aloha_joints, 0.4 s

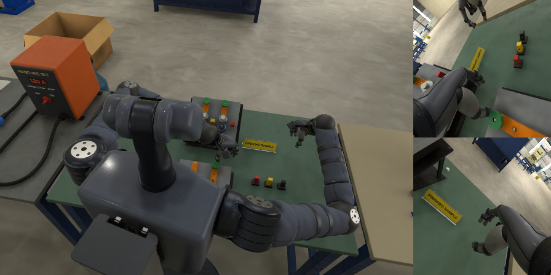R joints 48 50 -35 90 61 -71 3, 621 -322 133, 0 0 -100, 94 34 0, 48, tips 15 15 124, 24 78 126, 6 78 125, -10 40 65, -21 39 59. L joints 86 18 -102 115 44 -66 76, 446 -68 91, 0 0 -100, -83 55 0, 58, tips 11 -11 124, 24 -84 126, 6 -84 125, -10 -40 66, -22 -39 59. Torso joints 722. Base. Camera -210 -192 938, 64 21 -74, 35 -94 4
[1.502, 0.308, -1.785, 2.000, 0.774, -1.158, 1.321, 0.60, 0.011, -0.011, 0.124, 0.024, -0.084, 0.126, 0.006, -0.084, 0.125, -0.010, -0.040, 0.066, -0.022, -0.039, 0.059, 0.843, 0.874, -0.611, 1.567, 1.073, -1.245, 0.046, 0.50, 0.015, 0.015, 0.124, 0.024, 0.078, 0.126, 0.006, 0.078, 0.125, -0.010, 0.040, 0.065, -0.021, 0.039, 0.059, 0.722, 0.000, 0.000, 0.000]

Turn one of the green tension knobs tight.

[1.478, 0.328, -1.790, 2.137, 0.712, -1.247, 1.414, 0.62, 0.019, -0.010, 0.125, 0.024, -0.084, 0.126, 0.007, -0.084, 0.126, -0.010, -0.040, 0.066, -0.021, -0.039, 0.059, 0.845, 0.871, -0.613, 1.567, 1.070, -1.248, 0.049, 0.50, 0.015, 0.015, 0.124, 0.023, 0.079, 0.125, 0.006, 0.078, 0.125, -0.010, 0.040, 0.065, -0.021, 0.039, 0.059, 0.722, 0.000, 0.000, -0.001]
